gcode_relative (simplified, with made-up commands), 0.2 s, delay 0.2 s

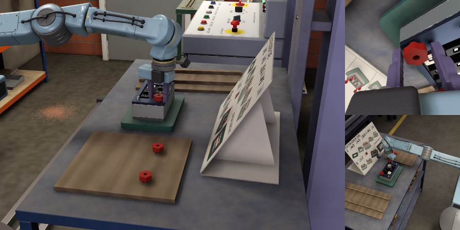R 788 34 98, 0 0 -100, -94 34 0, 37. Base. Camera 1025 -1158 615, -16 89 -43, 98 18 0

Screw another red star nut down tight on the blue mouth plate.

G91 G1 X-2.1 Y6.6 Z-0.6 A0.0 B-0.1 C22.2 S37.5
